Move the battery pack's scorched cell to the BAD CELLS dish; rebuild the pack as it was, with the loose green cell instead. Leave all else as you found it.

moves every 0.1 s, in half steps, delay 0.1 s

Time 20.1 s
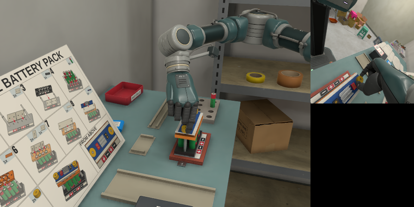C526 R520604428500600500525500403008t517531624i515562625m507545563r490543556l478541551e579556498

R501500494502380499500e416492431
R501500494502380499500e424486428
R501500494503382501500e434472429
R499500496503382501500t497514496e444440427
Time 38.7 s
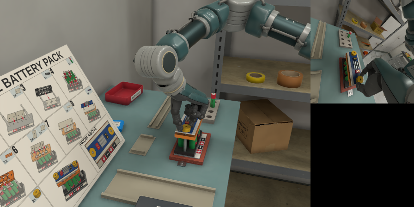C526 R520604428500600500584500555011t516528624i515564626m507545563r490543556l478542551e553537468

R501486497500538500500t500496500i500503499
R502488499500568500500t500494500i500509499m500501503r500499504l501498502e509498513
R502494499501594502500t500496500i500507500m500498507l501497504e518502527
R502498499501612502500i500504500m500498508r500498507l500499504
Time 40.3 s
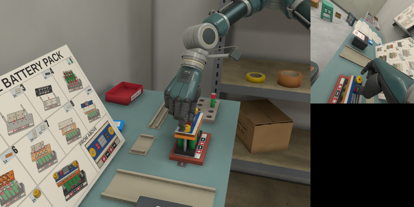C526 R520602428500600500442500418020t515522624i515572625m506544574r490540566l479539560e592524495

R501500497501542502500
R501498497500542500500
R503498498500542500500e501436451
R503498498502542499500e502460467
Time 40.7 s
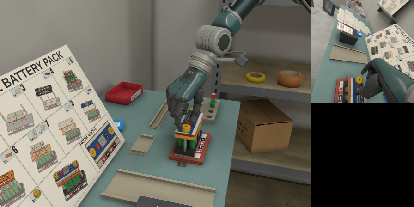C526 R520602428500600500423500436020t515522624i515572625m506544574r490540566l479539560e593512488

R502500499500542500500e499480481
R501500497500542500500e498494494
R501500497501542502500e496510508
R499498496501544502500e493526519
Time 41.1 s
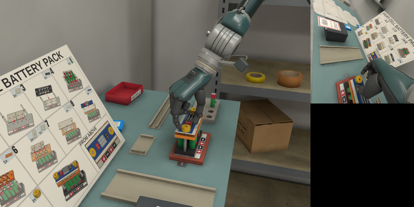C526 R520602428501600500408501460020t515522624i515572625m506544574r490540566l479539560e593506483

R501498497501548502500e488536525
R499498498500570500500e468550524
R499500498500596500500e439556509
R498498497499614503500
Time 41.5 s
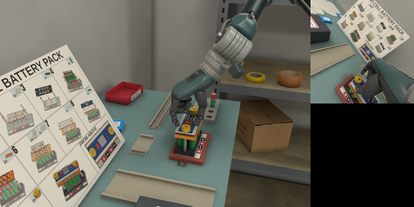C526 R520602428501600500400501501020t515522624i515572625m506544574r490540566l479539560e590513487

R501498494501618502500
R501498494503620501500
R502500496502618499500e423488412
R502500499502598499500
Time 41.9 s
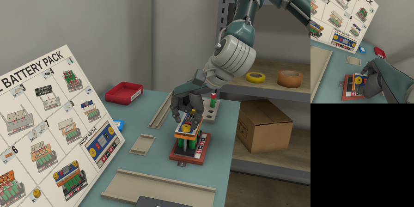C526 R520602428500600500432500573020t515522624i515572625m506544574r490540566l479539560e573515477

R503500498502574499500
R504500499500542500500
R503500498500518500500
hold
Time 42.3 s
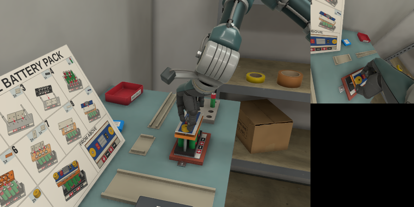C526 R520602428500600500471500596020t515522624i515571625m506544574r490540566l479539560e564515466

hold
hold
R501508497t500504500i500496500
R501514497
R501512497i500496500
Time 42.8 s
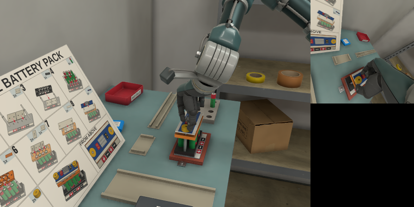C526 R520602428500600500471500596019t515523624i515571625m506544574r490540566l479539560e564515466

Rt500503500i500496500
R502500499i500496500
R502500499500496500500t500503500i500496500
R502500499500476500500t500503500i500496500
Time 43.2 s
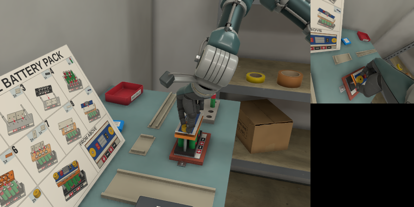C526 R520604428500600500471500596013t516527624i516566625m506544574r490540566l479539560e563516466

R501500497500452500500t499503500i499500500e524494525
R502500496500420500500t500502500i500497499r500500499
R503498498500396500500t500506498i501492497m500500498r500500497l500500498e563504573
R502500499500382500500t501510497i502489497m500500497l501500497
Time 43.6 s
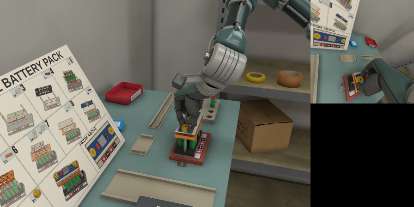C526 R520604428500600500443500582010t515529624i515564625m506544574r490540566l479539560e568515471

R502500499500382500500t500510497i501489497m500500497r500500497e586528594
R502500496500386500500t500511497i502488497m500500497r500500497l501501497
R502500496500392500500m500500497r500500497e577530566
R502500496500406500500t500512497i502487496m500500497r500500497l500500498e560510540
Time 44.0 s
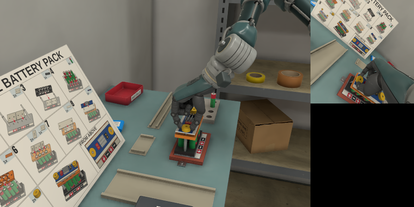C526 R520604428501600500401501516008t516530624i515562625m506544571r491540562l479539556e584519488

R503500498499422498500m500500497r500500497l500500498
R502500496499432498500
R502500499497436499500m500500497r499501498l500501498e518536527
R502502499497436499500e509570539
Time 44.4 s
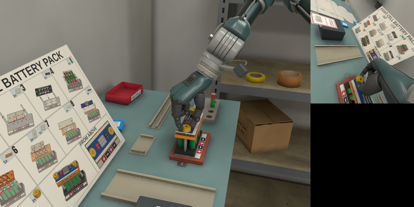C526 R520604428501600501409501458008t516531624i515562625m506544567r491540559l479540553e592521494

R502502499500436500500m500500497r500501498l500501498e502596542
R501502497500434500500e492600534
R502502496500426500500e483604525
R501502497499410498500m500501499r499502499l500501499e463602510
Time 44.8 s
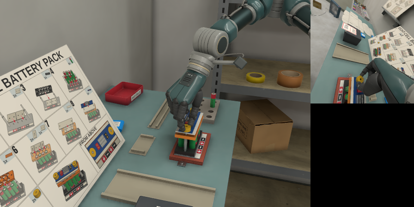C526 R520604428500600500440500420008t516531624i515562625m506544563r490541557l478541551e592541502

R502502499501396497500
R502502499502386499500
R502500496500380500500
R501500497499378498500e406518442
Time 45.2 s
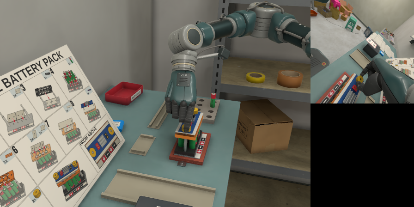C526 R520604428500600500498500400008t516531624i515562625m506545563r490542556l478542550e583552500

R501502497501378497500
R501500497502378499500e414490428
R501500497502378499500
R501500497503378501500e434468426
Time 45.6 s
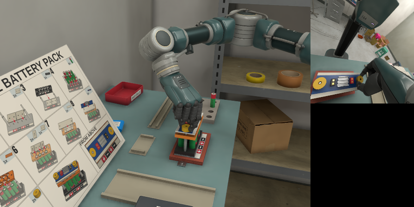C526 R520604428500600499573499432008t516531624i515562625m506545563r490542556l478542550e566554488

R501500497503380501500e449436426
R501498497504380499500e462410424
R501498497504384499500e473422434
R501498497504404499500
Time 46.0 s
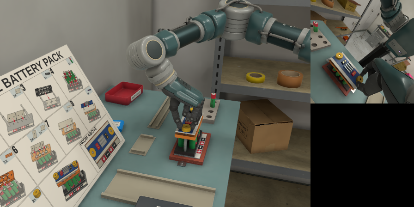C526 R520604428500600498600500508008t517531624i515562625m506545563r490542556l478542550e555543474

R499498498503430501500e492480477
R499500498503462501500
hold
hold
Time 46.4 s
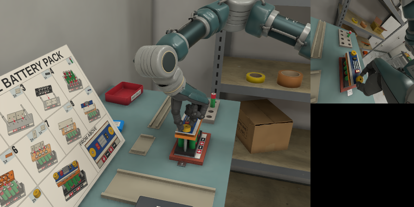C526 R520604428500600499582500557008t516531624i515562625m506545563r490542556l478542550e553537468

Rt499512497r500501500
Rt499511497
Rt500505498i501494498
R501498497500504500500t501500500i500501500r500499500
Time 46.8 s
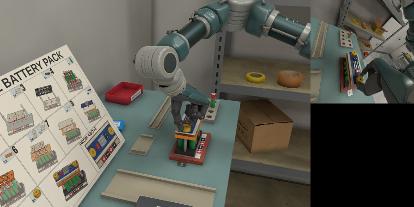C526 R520604428500600500582500557008t515531624i515562625m506545563r490543556l478542550e553537468

R501498497500506500500t501499500
R502496499t501498500i500501500
R502492499500516500500t501498500i500501500
R503486498501536502500t500497500i500503500
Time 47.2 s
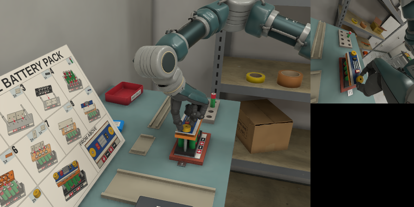C526 R520604428500600500584500555011t516529624i515565625m506545563r490542556l478542550e553537468

R502488499501568502500t500495500i500506500m500501503r500499502l500500503e510500515
R502494499501596502500t499495500m500499507r500499506l500499503e519502528
R501498497500612500500m500498507r500499505l501498506
R503500498498618501500m500498507l500499503e537506552
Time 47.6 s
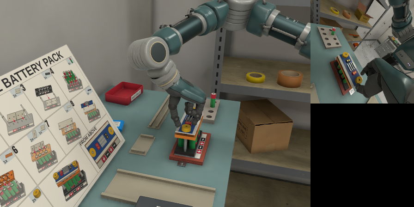C526 R520602428500600500600500505019t516524624i515570625m506545568r490541560l478541553e557538474

R503500498498618501500r500500502l501498503
R503498498500618500500r500500502l501499503e562496565
R502500496500620500500m500501502r500500502l501499503e569512572
R501500497501620502500r500500502
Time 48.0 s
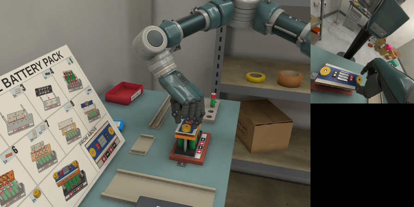C526 R520602428500600500578500437019t515523624i515571625m506543573r490541563l479539557e565538483

R503500498499620503500r500500502l500500501
R503500498499618503500r500500502e591476550
R502500496499616503500
R501498494501612502500e574436513
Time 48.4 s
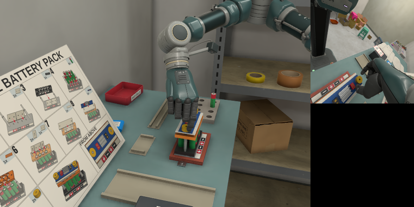C526 R520602428501600500506500400020t515523624i515571625m506544574r490541565l479539559e581537496

R501498494499598503500
R502498496499572503500
R502500496501550502500e516432470
R501500497500542500500
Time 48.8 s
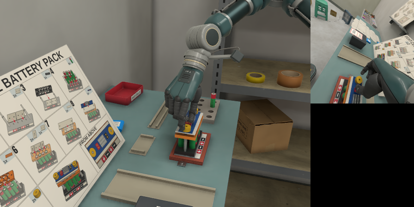C526 R520602428500600500442500418020t515523624i515571625m506544574r490541566l479539559e592524495

R501498497500540500500
R502498499501540502500e503436450
R502498499503542501500e502458463
R502500496502542499500e498478479
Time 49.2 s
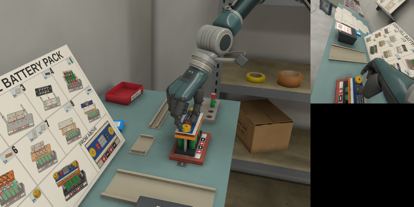C526 R520602428500600500421500438020t515523624i515571625m506544574r490541566l479539559e593509486

R501500497500544500500e497494492
R501498497500544500500e496508508
R501498497501544502500e494526521
R501500497501548502500e486536526
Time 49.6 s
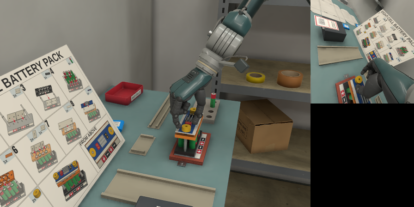C526 R520602428501600500406501467020t515523624i515571625m506544574r490541566l479539559e592508485

R499500496499570503500e467550522
R499498496498596501500e439556509
R498498497500612500500
R501498497500618500500
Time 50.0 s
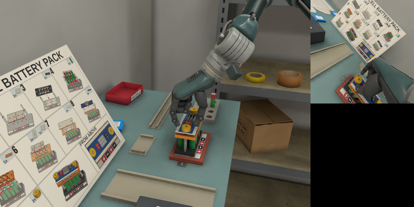C526 R520602428500600499402500520020t515523624i515571625m506544574r490541566l479539559e582517485

R501498494503620501500
R502500496503618501500e424486411
R502500499502600499500
R502500499500576500500
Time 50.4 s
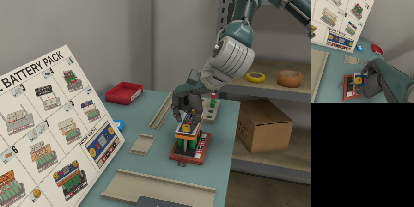C526 R520602428500600500440500580020t515523624i515571625m506544574r490541566l479539559e569514472

R504500499500542500500
R503500498502516499500
hold
hold
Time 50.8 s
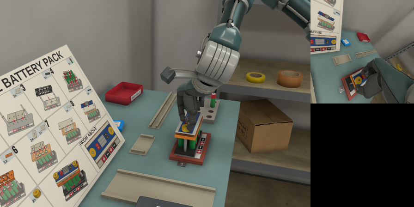C526 R520602428500600500471500596020t515523624i515571625m506544574r490541566l479539559e564514466

hold
R501508497t500501500i500498500
R501514497t500504500i500496500
R502514496i500496500
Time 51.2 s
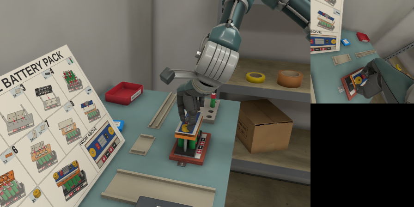C526 R520602428500600500471500596020t515523624i515571625m506544574r490541566l479539559e564515466

Ri500495500
Rt500503500i500495500
R501498497500496500500i500495500
R501498497500478500500t499503500i499500500
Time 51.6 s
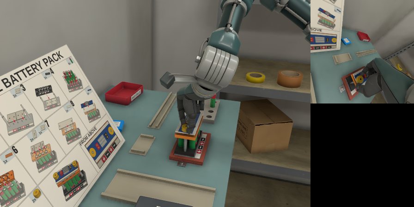C526 R520604428500600500471500596012t516527624i515565626m506544574r490541566l479539559e563515466

R501500497500452500500t499503501e523494528
R502500499500420500500t500501500
R502500499500396500500t500503499i501493499e562504576
R502500499499384498500t501509497i502488497m500500497r500500497l500500498
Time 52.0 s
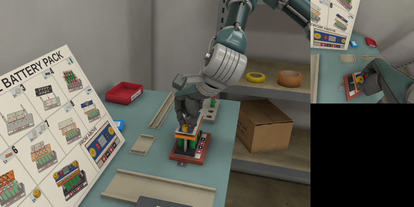C526 R520604428500600500436500576011t515529625i515565626m506544574r490541566l479539559e571515475

R503500498499380498500t501513496i503485495l501500497e587528596
R503500498500384500500m500500497r500500497
R502500496500392500500t500513496i502486496m500500497r500500497l501501497e579528568
R502500496500406500500m500500497e561510538
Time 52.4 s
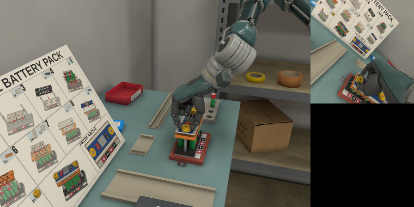C526 R520604428501600500401501515008t516530624i516562625m506544571r490541563l479539557e583519488

R503500498497422499500m500500497r500500497l500500498
R503500498497432499500i502485495m500500497r500500497l500500498
R502502499499436498500e515532526
R501502497500438500500m500500497r500501497l500501498e505568537
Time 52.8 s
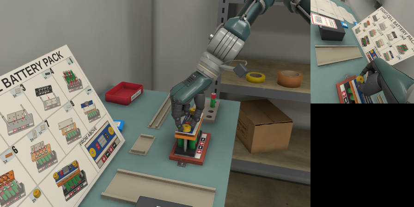C526 R520604428500600500409500459008t515531624i516563626m507544567r490540559l479540554e593521494

R501502497500436500500e503590544
R502502499499436498500m500500497e494598535
R502500499499430498500t501513497m500501498r499501499l500501499e482600524
R502502499499414498500e463606510
